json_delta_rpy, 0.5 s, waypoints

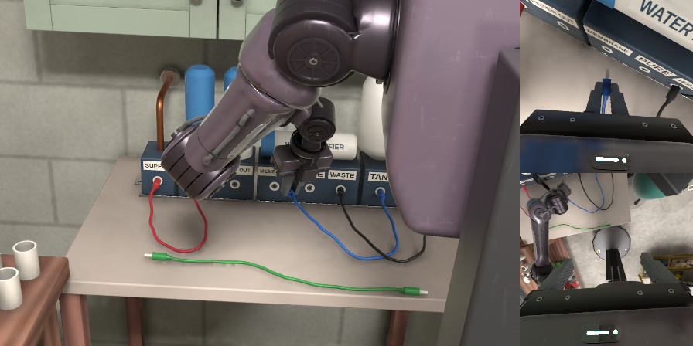R 373 44 588, 0 0 -100, 0 -100 0, 110. L 558 273 75, 36 22 -91, 49 -87 -1, 13. Base. Camera -613 203 686, 89 10 -44, 14 -99 4

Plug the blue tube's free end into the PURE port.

{"right": {"position": {"x": -0.2, "y": 0.0, "z": 0.0}, "rotation": {"roll": 0.0, "pitch": 0.1, "yaw": 0.0}}, "left": {"position": {"x": 22.7, "y": -41.7, "z": -12.2}, "rotation": {"roll": -0.3, "pitch": -0.3, "yaw": -19.7}, "grip": 0.00}}
